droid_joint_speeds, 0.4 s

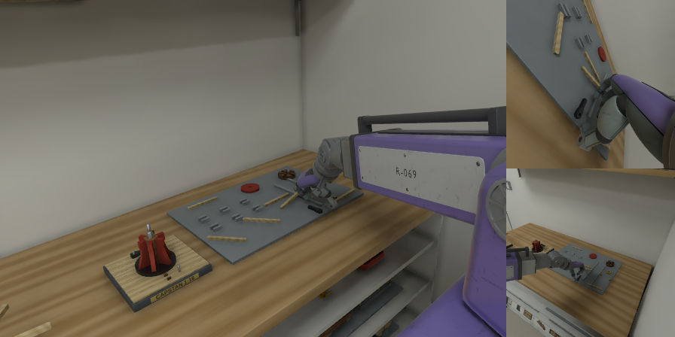R joints 24 76 37 2 -33 -39, 625 -260 30, 4 -40 -92, 100 10 0, 31, tips 15 13 108, 15 82 109, 6 36 86, -9 31 78, -18 32 70. Torso joints 698. Base. Camera 8 385 498, 76 -54 -37, -60 -79 -7

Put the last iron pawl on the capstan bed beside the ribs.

[0.00, -0.08, 0.014, 0.01, 0.08, -0.01, 0.70, 0.003, 0.009, -0.003, 0.002, -0.005, -0.003, 0.000, 0.000, 0.000, 0.000, 0.000, 0.000, 0.000, 0.000, 0.000, 0.000, 0.000, 0.000, 0.000]
